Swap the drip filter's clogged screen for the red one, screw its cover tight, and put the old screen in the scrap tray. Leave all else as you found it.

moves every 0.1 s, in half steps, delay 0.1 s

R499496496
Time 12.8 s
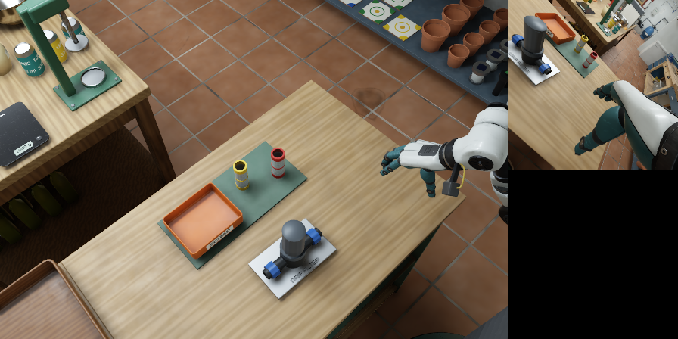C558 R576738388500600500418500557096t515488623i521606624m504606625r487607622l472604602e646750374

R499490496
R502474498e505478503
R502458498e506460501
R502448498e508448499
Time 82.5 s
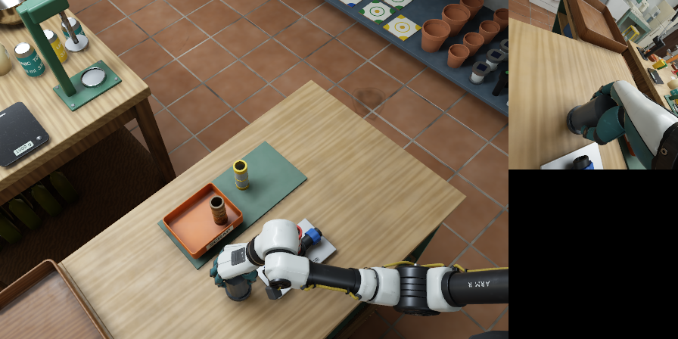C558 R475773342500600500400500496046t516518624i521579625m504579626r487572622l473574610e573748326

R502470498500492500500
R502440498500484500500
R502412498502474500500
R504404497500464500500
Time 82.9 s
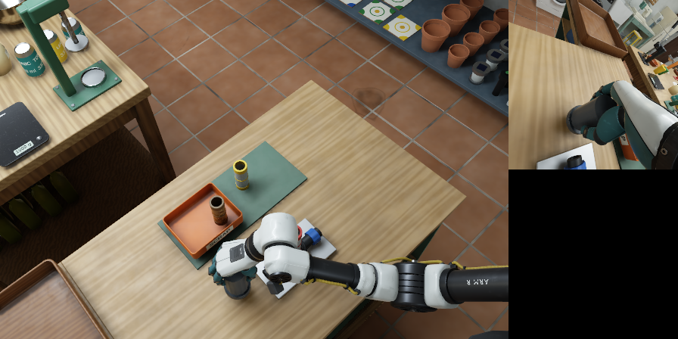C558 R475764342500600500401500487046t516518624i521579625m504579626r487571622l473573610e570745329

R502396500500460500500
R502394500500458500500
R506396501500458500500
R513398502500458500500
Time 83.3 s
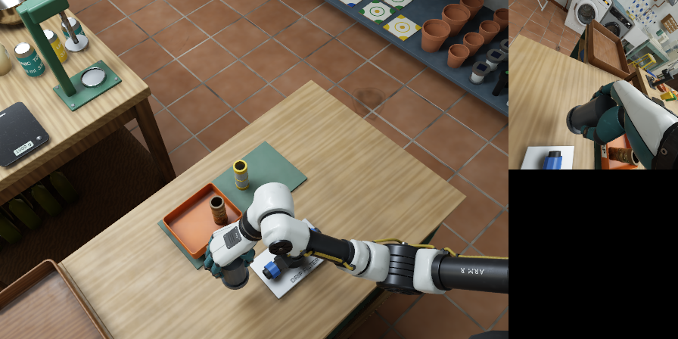C558 R476744342500600500408500460046t516518624i521579625m504579626r487571622l473573610e563736336

R524408510500460498500
R536420518500462498500
R554446527500464500500
R567468535498464500500
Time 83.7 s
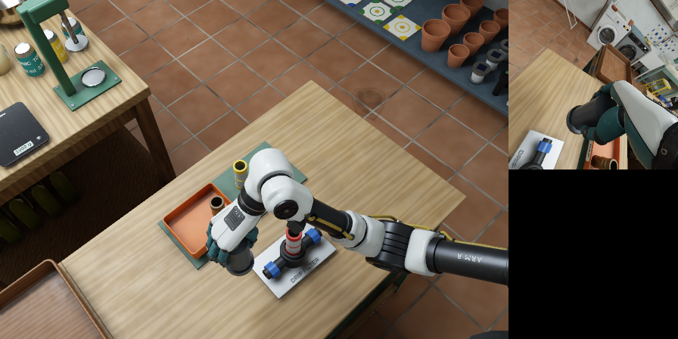C558 R482729345500600501422500437046t516518624i521579625m504579626r487571622l473573610e561727346

R581488542498462498500
R585496546498460498500
R590498547500460500500
R587500545500460500500
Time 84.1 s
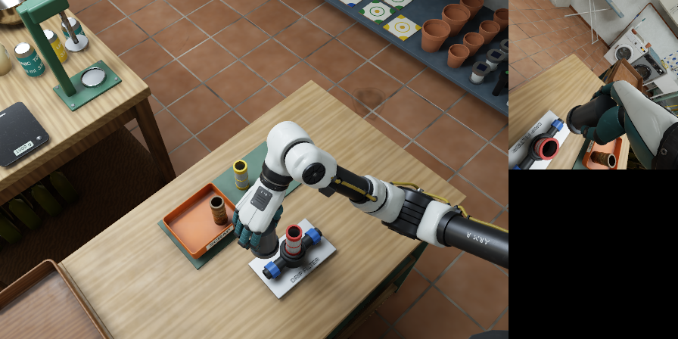C558 R498728355500600500442500419046t516518624i521579625m504579626r487571622l473573610e575723364

R578498541500464498500
R565498531498470498500t501531491
R538498518
hold
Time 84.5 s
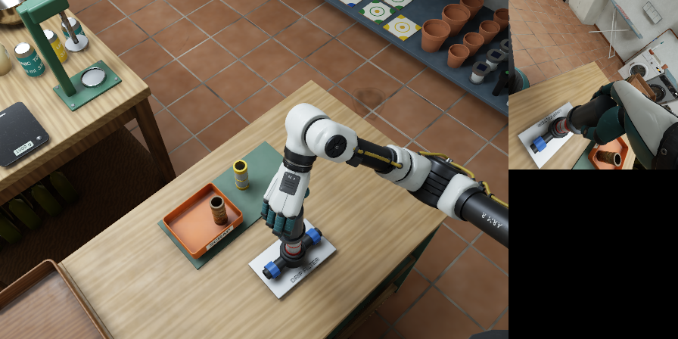C558 R510728362500600500459500409046t516518624i521579625m504579626r487571622l473573610e587716376

R504498499
hold
hold
R502512500500492500500
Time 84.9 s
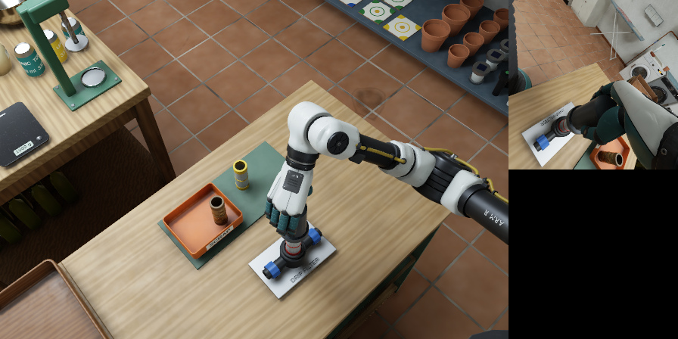C558 R510729362500600500459500409046t516518624i521579625m504579626r487571622l473573610e587716376

R502530500500486500500
R502550500500478500500
R502562498500474500500
R502572498502470500500
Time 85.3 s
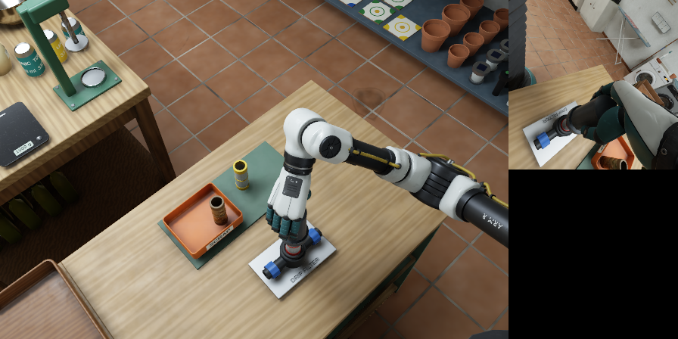C558 R510738362500600499472500404046t516518624i521579625m504579626r487571622l473573610e585720373

R502574498502470500500
R502560498500476500500
R502544498500482500500
R502528498
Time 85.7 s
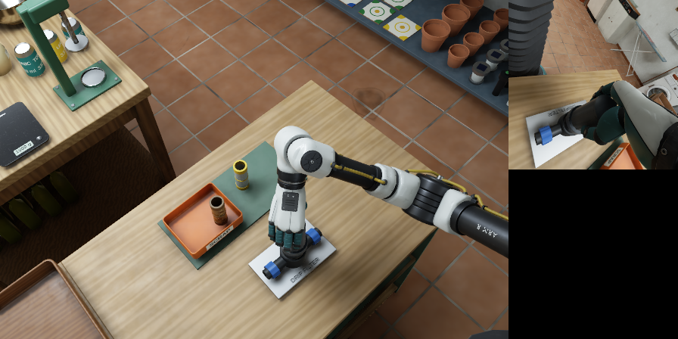C558 R510751362501600500488500401046t516518624i521579625m504579626r487571622l473573610e582726367

R502518498
R502514498
R502512498
hold
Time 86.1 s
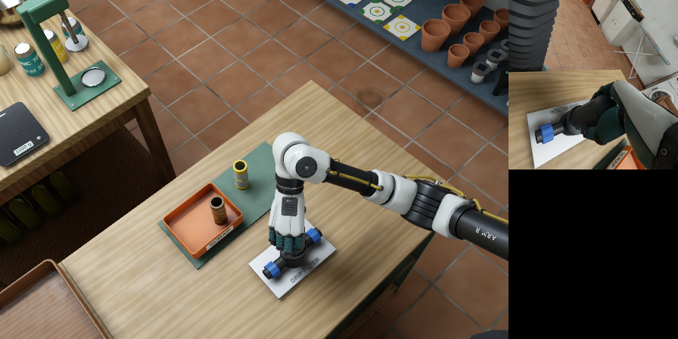C558 R510755362501600500489500401046t516517624i521578625m504579626r487571622l473573610e582728365

R502500498t500532491
hold
hold
R501500496500526500500
R501500496500556500500
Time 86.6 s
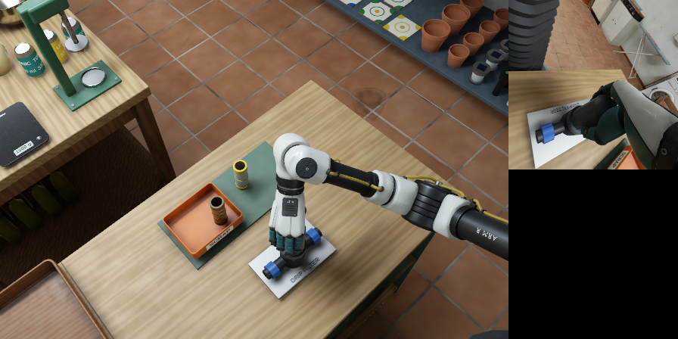C558 R510755362500600500488500401046t516517624i521578625m504579625r487571622l473573610e584727367

R502500498502584500500
R502500498502600500500
R502500498500604500500
R502500498500598502500
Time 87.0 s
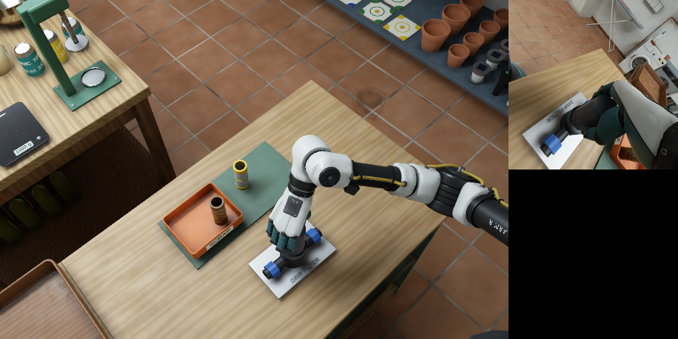C558 R510755362501600500437501423046t515518624i521578625m504579625r487571622l473573610e603722377

R502500498500592500500r501497499
R502500498500592500500
R502500498500592500500
R502500498500592500500t502530492i499482497
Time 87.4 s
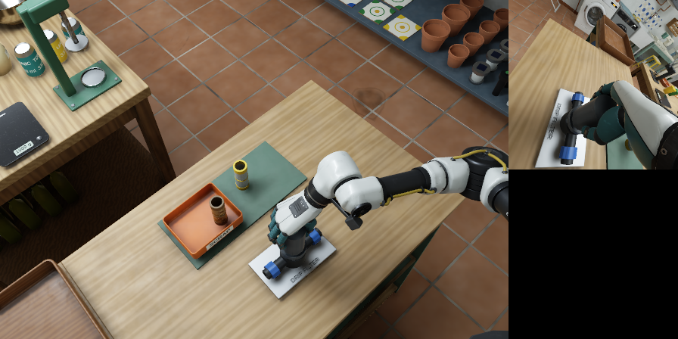C558 R510755361500600499403500474046t514518624i521579625m504579626r488571622l473573610e612722378

R502500498502596500500
R502500500502596500500t502529492i499483497
R502500500502600498500
R502500500500600498500t500528493
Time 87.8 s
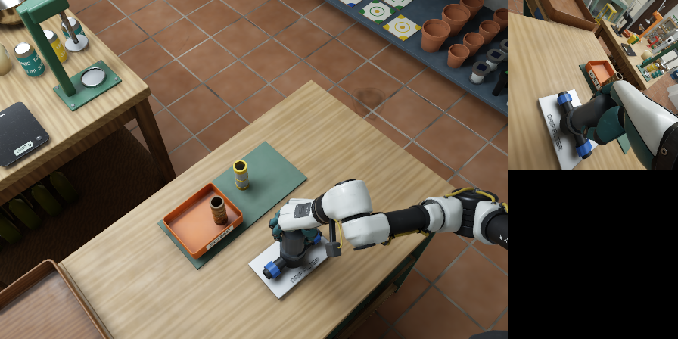C558 R510755361499600500407499536046t516518624i521579625m504579626r488570621l473573610e603746355

R504500497500608498500t499529492r500499500
R504500497502612498500
R504500497502604498500
R504500497502586498500t499525494i499485498m501489497
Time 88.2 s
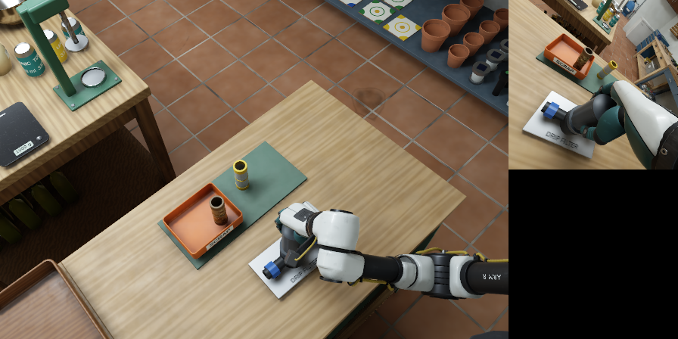C558 R509755361499600499454500589046t517518624i521579625m504579625r488570622l473573610e584753328

R506500497500552498500t500510498i500494499m500495499r500499500
Rt500499500i500501500m500501500r500501500l500501500
R506500497500500498500t500497500i500503500m500502500r500503500l500503500
R504498497500490498500t500496500i500504500m500504500r500505500l500505500
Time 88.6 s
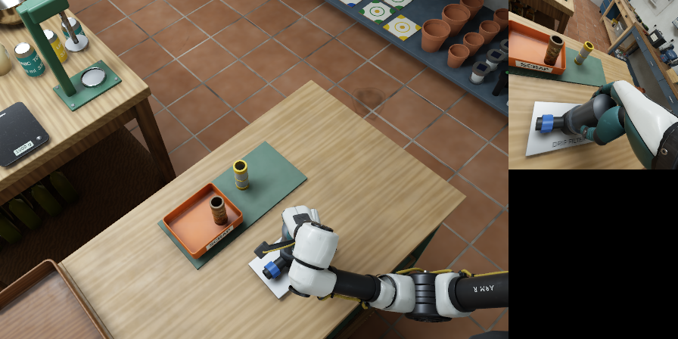C558 R509756362499600500482500598049t517516624i522580625m504580625r488571622l473574610e580752324

R502498498500470500500t499491500i499507500m500507500r500512500l501508500
R500496498500448500500t498494500m500505500r500511500l500507500
R502496498500424500500t498497500i499500500m499500500l500506500
R504496497500404502500i500497500m500498500l499505500
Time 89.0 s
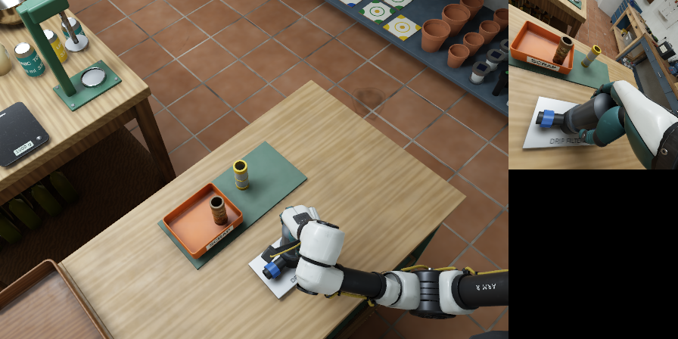C558 R510756361500600500458501591063t516509624i521587625m504587625r488583622l473582610e586753330

R504496497500394502500m500498500
R504494497500394502500t500501500
R503494495498398500500
R505496493498400500500
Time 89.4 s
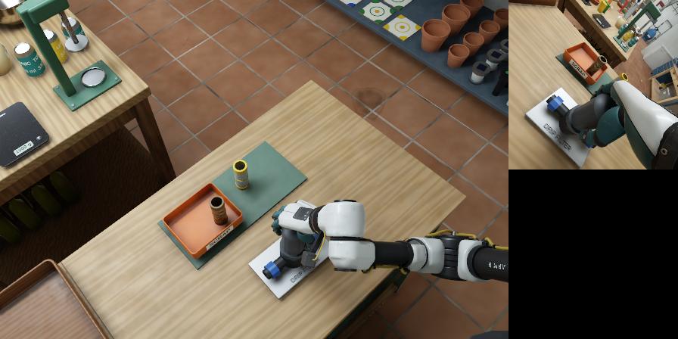C558 R510756362500600501410500543060t515509624i521584625m504584625r488584622l472587610e604744358

R503496493498402500500
R501494496498404500500
R500494498496408501500
R500494500498410500500
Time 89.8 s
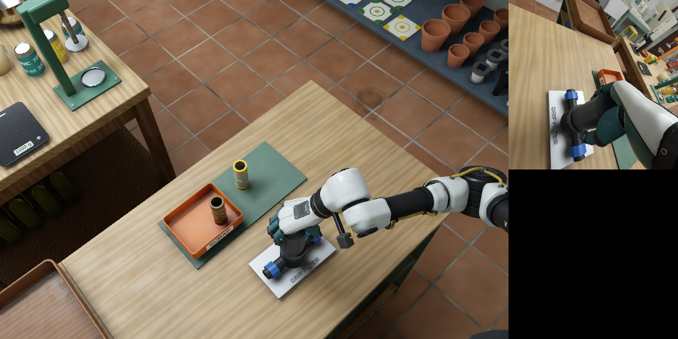C558 R511756361501600501402501478060t515510624i521584625m504584625r488584622l472587610e611722379

R498496500498412500500
R498496500498408500500
R498496500498402500500
R500494498498398500500
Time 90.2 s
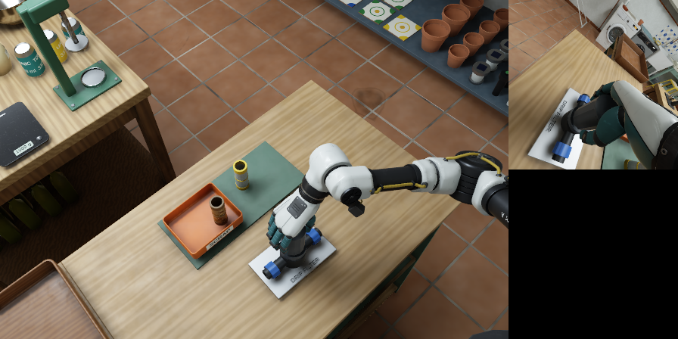C558 R511756362501600500433501425060t515510624i521584625m504584625r488584622l472587610e600724376

R500494498500408500500
R500496498500426500500t500507500i500493500m500493500r500493500l500494500
R502496498500456500500t500512500i500488500m500488500r500488500l500489500
R504496497502480500500t500502500i500499500m500499500r500495500l500495499
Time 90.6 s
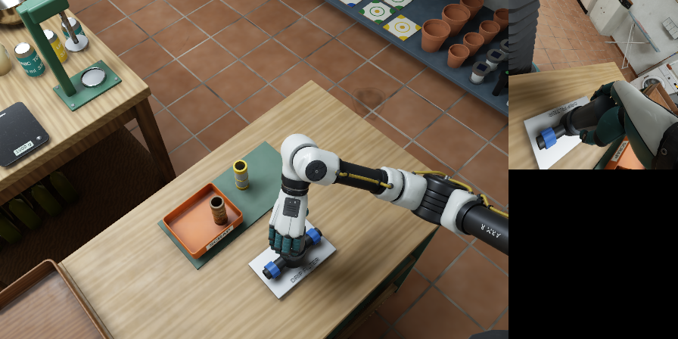C558 R510756362500600499485499401053t515513624i521580625m504580626r488580622l472582610e584728367

R504496497502494500500t500509499i500499499m500501499r500499500l500499499
Rt501522496i499493498m500498498
Rt502533492i499485498m500493498
hold
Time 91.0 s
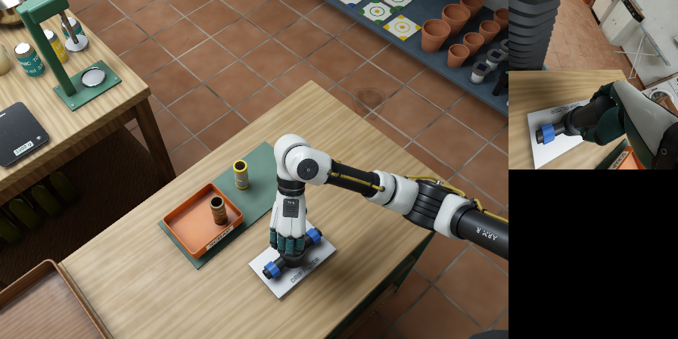C558 R511756362500600500490500401048t516516624i521578625m504580625r488576622l472579609e583728366

Rt502533491i500482497m501489498r500497500l500496500
R501496494500516500500r500496500
R501496494500542500500
R501496496500572500500
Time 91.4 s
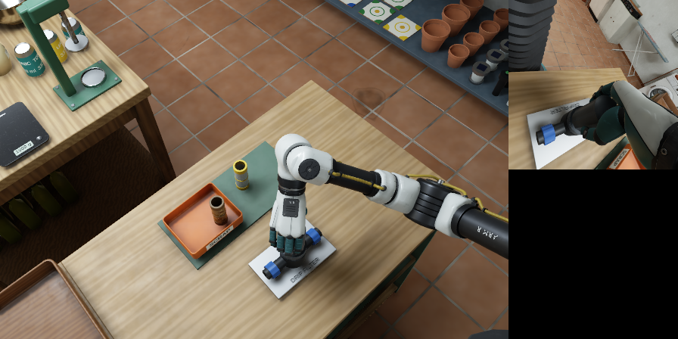C558 R511756362500600500479500402047t515517624i522577625m504579625r488573622l472575609e587727368

R501498496500596500500
R501498496500604500500
R501498496500600500500
R499498496500592502500
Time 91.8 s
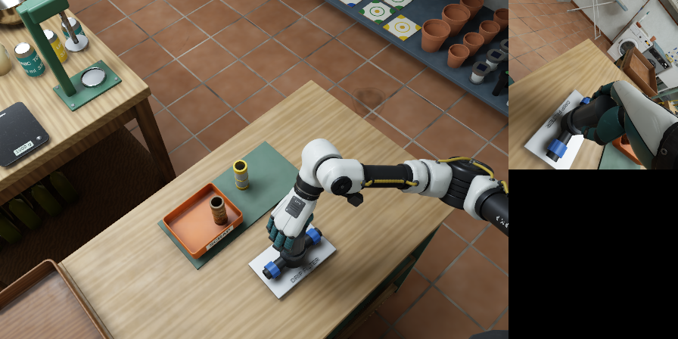C558 R511756361501600500423500436046t514517624i522578625m504580625r488573622l472575609e606721378

R499498496502592502500
R499498496502592500500
R498498498500592500500t505531492m500488498
R498498498500594500500
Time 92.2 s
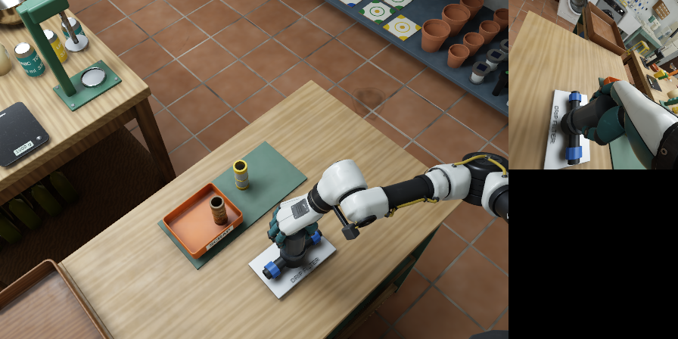C558 R510756361500600499400500491046t514518624i522578625m504580625r488573622l472575609e612726375

R498498500502598500500
R498498500502600500500
R500498500502602498500
R500498500502606498500t501530492
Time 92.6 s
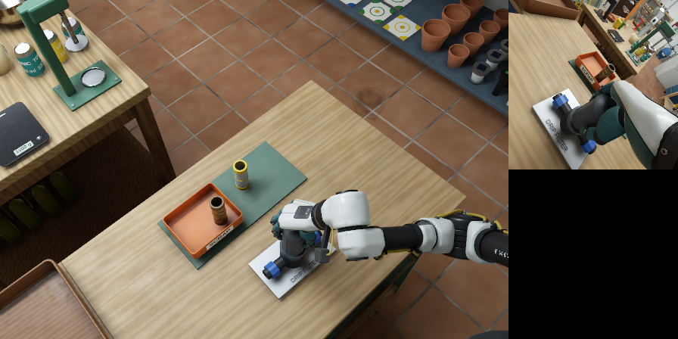C558 R510756361499600499417499555046t518518624i522578625m504579625r488573622l472575609e599750348

R502498500502612498500
R502498500502604498500
R504498499502588498500t500528493i498483497m500490498
R504496499502558498500t500513498i499492499m500495499
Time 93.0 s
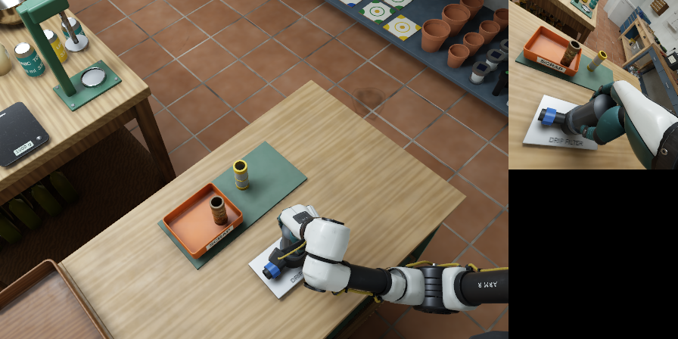C558 R509756361499600500471500596046t517518624i522579625m504579625r488573622l472575609e582753325

Rt500499500i501500500m501500500
R506498499500502498500t500498500i500502500m500502500r500503500l500503500
R506498499500490500500t500496500i500504500m500504500r500505500l500505500
R504496499500472500500t499491500i499507500m499507500r500511500l500511500
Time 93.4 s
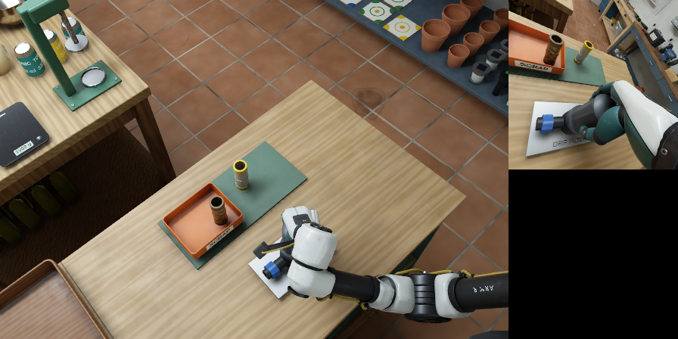C558 R510756361500600500481500598052t518515624i522582625m504582626r488575622l472578609e580752324

R502496498500452500500t498493500i499506500m500504500
R502496498500426500500t498497500i499501500m500499500
R502496500500404500500i499497500
R502496500500394500500t499501500
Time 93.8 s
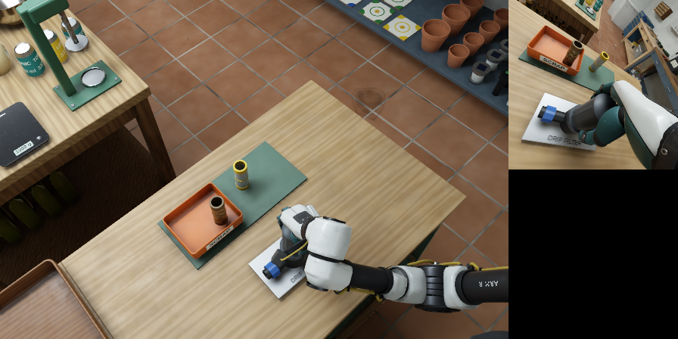C558 R510756361500600500440500580061t516509625i521585625m504584626r488584622l472586609e590753334

R504496497500396502500t499501500
R503496495500398502500
R505496493498400500500
R503496493498400500500
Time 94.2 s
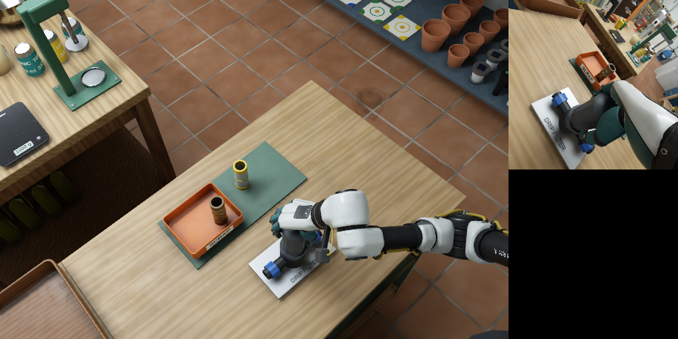C558 R510756362501600501403500522059t515510625i521584625m504584626r488584622l472586609e607740364

R501494494498404500500
R501494496498406500500
R500494498496408501500
R498496500496408501500
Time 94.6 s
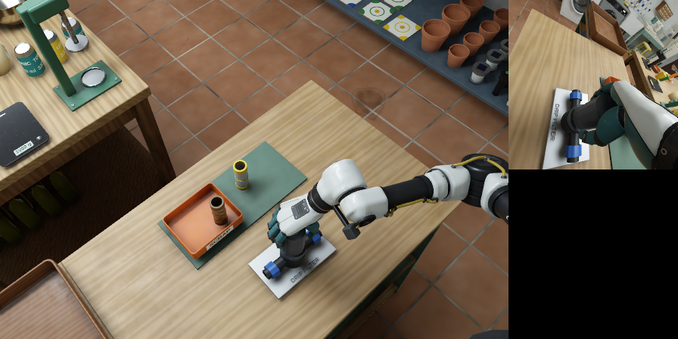C558 R511756361501600501409501460060t515510625i521584625m504584626r488584622l472586609e610720379

R498496500498408500500
R500496498498402500500
R500496498498396500500
R500494498498404500500
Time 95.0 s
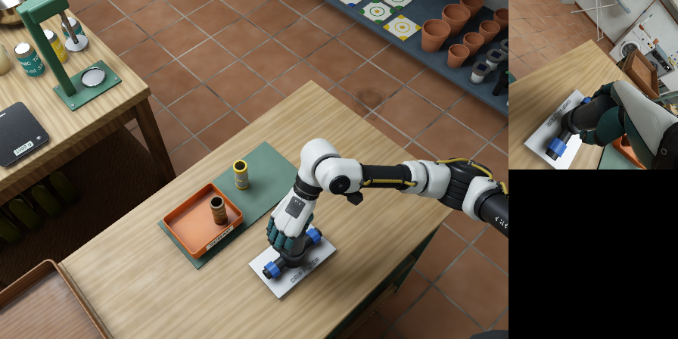C558 R511756362500600500452500412059t515510625i521584625m504584626r488584622l472586609e596726373

R500494498500422500500t500504500i500495500m500495500r500495500l500494500
R502496498500450500500t500511500i500488500m500488500r500488500l500488500
R502498498502476500500t500511500l500494500
R504496499502492500500t500507499i500498499m500499499r500496500l500497500
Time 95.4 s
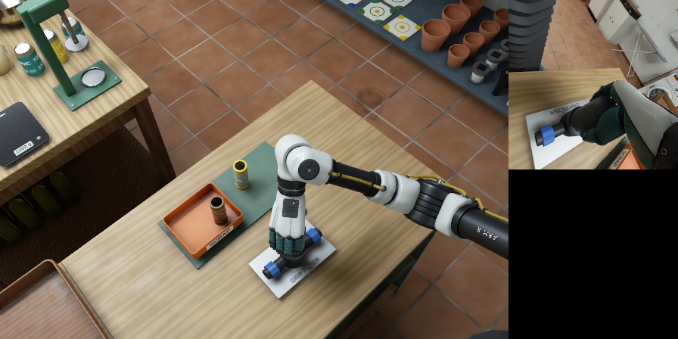C558 R510756362500600499489499401049t516513625i521577626m504577626r488574622l472577609e583728366

Rt500520496i500494498m500498498
Rt502532492i500487497m500494497
R502496498t502531492i500485497m500491497
Rt502532491i499481496m501487497r500497500l500496500
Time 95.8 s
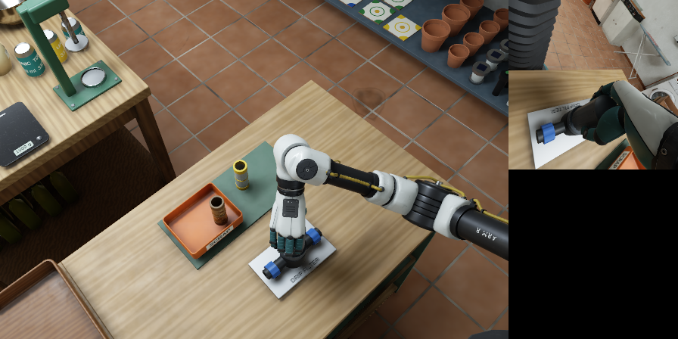C558 R511756362500600500490500401046t515517624i521578625m504579625r488574622l472577609e583728366

R501496494500512500500i499481497
R501496494500538500500
R501496496500566500500
R504496497500592500500
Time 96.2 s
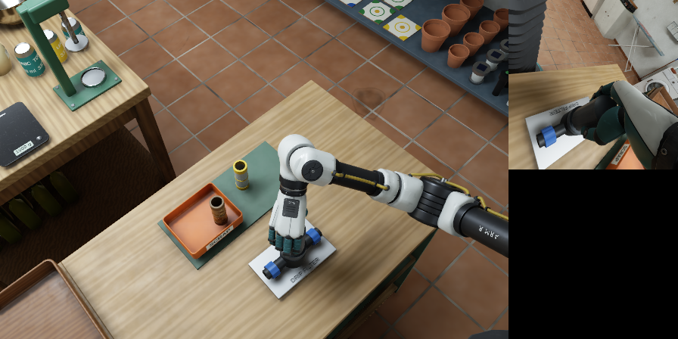C558 R510756362501600500468500405046t515517624i522577625m504579625r488572622l472573609e590727370

R504498497500602500500
R501498496502600502500t502530492
R501498496502594502500t503529492r500496499
R501496496500590502500
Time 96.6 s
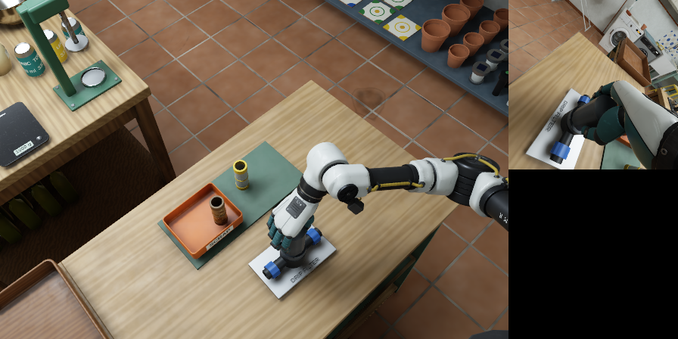C558 R510756361500600500416500446046t515517624i522578625m504579625r487572622l472573609e608720379

R499498496500590500500t503528493i499483497
R499498496500592500500r500498499
R502496498502594500500
R502496498502596500500
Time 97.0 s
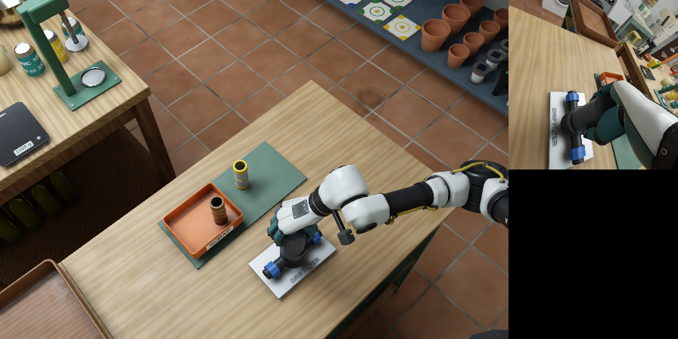C558 R510756361500600499400500504046t515517624i522578625m504579625r487571621l472573609e611732372

R500498500502600500500
R500498500502604498500
R502498500502606498500
R502498500501612496500t500527493r501498500
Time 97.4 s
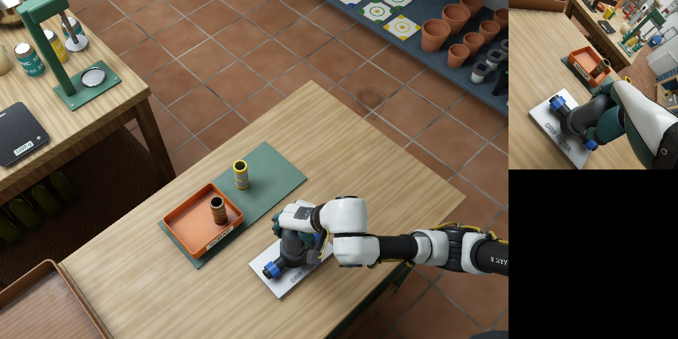C558 R509756361499600499426500567046t517517624i522578625m504579625r487570621l472573609e595752342

R504498497501608496500
R504496497501594496500
R504496497502566498500t500515498i499490499m500493499r500499500
Rt500501500i500499500m500499500r499500500
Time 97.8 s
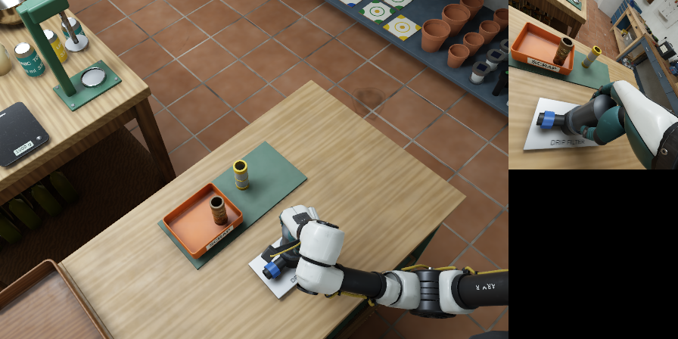C558 R509756362499600500479500598047t517517624i522578626m504579625r488570621l472573609e580752324

R506496497500506498500t500498500i500502500m500502500r500502500l500502500
R505496495500492498500t500497500i500504500m500504500r500504500l500505500
R503498495500478500500t499491500i500507500m500507500r500512500l500513500
R503498495500458500500t499493500i499507500r500512500l500510500
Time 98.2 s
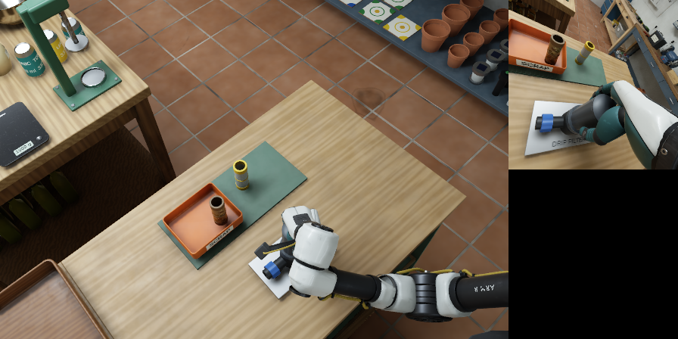C558 R510756361500600500477500597056t517512625i522583626m504583626r487575621l472580609e581752324

R504498497500434500500t499497500i499503500m500501500l501506500
R502496500500408500500t499501500i499498500m500498500
R502496500500394500500l500501500
R504496497500394500500
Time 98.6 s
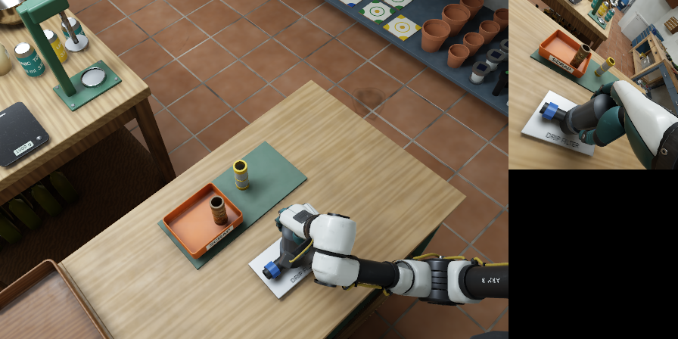C558 R510756362500600500429500570060t516509625i521585626m504584626r487584621l473586609e594753339

R505496495500398500500
R505496493498400500500
R503496493498402500500
R501494494496404501500
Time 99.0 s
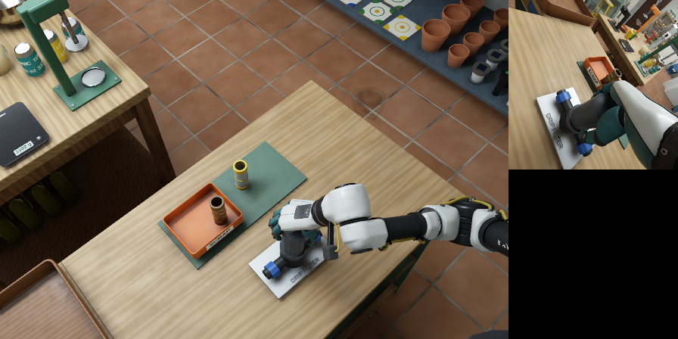C558 R511756362501600501400501509060t516510625i521584626m504584626r487584621l472586609e610735369

R499494496496406501500
R500496498498408500500
R500496500498410500500
R498496500498410500500
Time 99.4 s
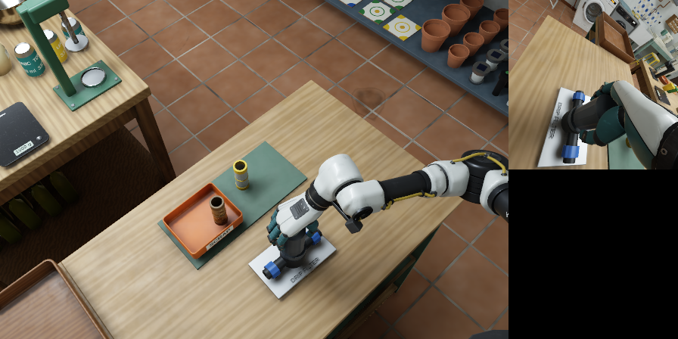C558 R511756361501600501414501448060t516510625i521584626m504584626r487584621l472586609e609720379

R498496500498404500500
R500496498498396500500
R500496498498402500500
R500496498500416500500t499502500i500499500m500497500r500498500l500498500
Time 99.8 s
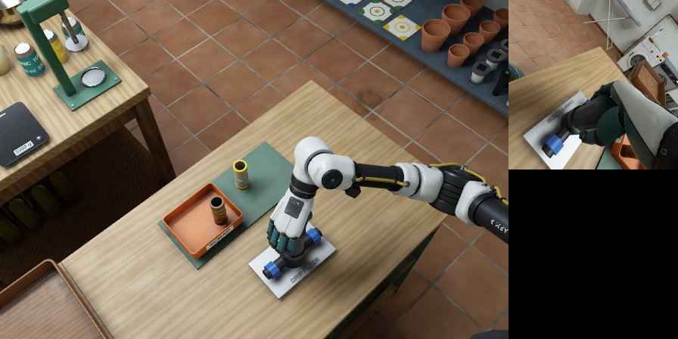C558 R511756362500600500464500407060t516510625i521584626m504584626r487584621l472586609e592727371

R502496498500444500500t499511500i500489500m500488500r500489500l500488500
R502496498502470500500r500489500
Rt500501500i500501500m500501500r500496500l500497500
Rt500511498i500500499m500500498
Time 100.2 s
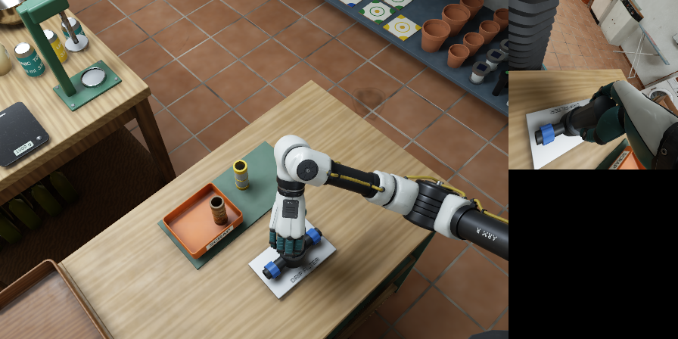C558 R510756362500600500490500401050t515513625i521578626m504578626r487574621l472576609e583728366

Rt501524495i500492498m500496498
R502496498500500500500t502531492i500486497m500492497
Ri499486498m500491498r500501500
R501494494500508500500t501532491i499481496m500486497r500496500l500495500
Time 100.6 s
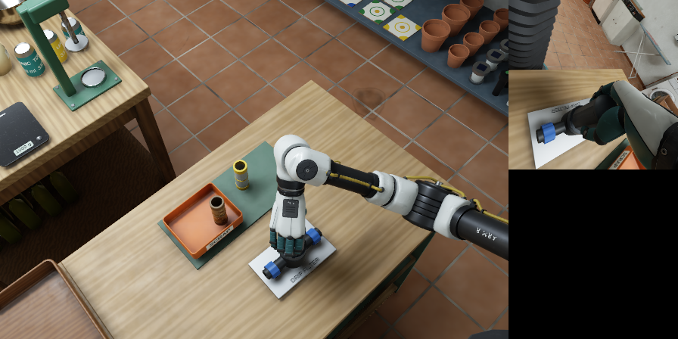C558 R511756362500600500490500401047t516517624i521578625m504579625r487576621l472579610e583728366

R503494493500532500500i499481497
R501496494500560500500
R501496496500586500500
R501496496500602500500
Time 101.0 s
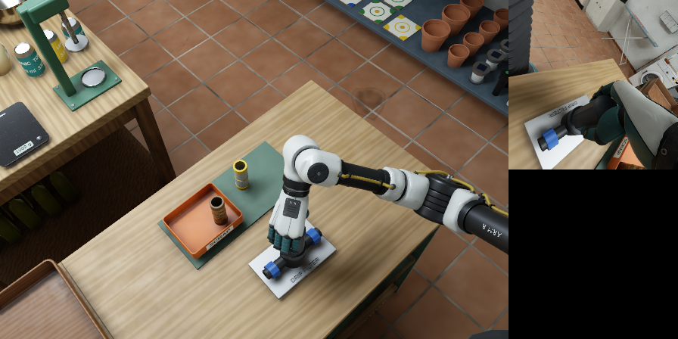C558 R511756362501600500456501410046t515517624i521577625m503578625r487572621l472574610e594726372

R501496496500602502500
R501496496500596502500t502530492i499483496m501487497
R499496496500590502500
R499496496500590500500t503528493i499483497r500499500
